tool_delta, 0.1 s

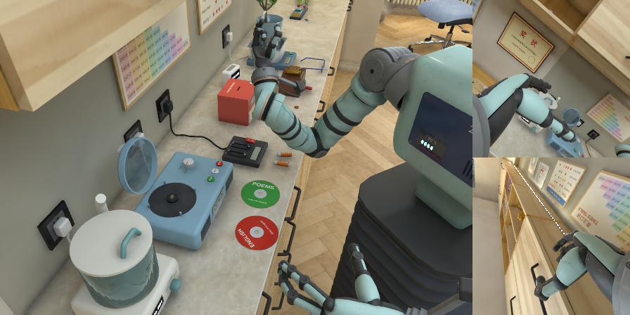R 77 320 884, 22 -94 26, -47 13 87, 37, tips 13 5 95, 13 73 96, 5 37 63. L 106 409 283, -30 6 95, 95 0 30, 81, tips 13 10 103, 18 -89 104, 3 -89 105. Camera 812, 0 64 77, 100 1 0

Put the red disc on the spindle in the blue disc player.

R488486479521476502499t500500500i500500500m500500500 L500500500
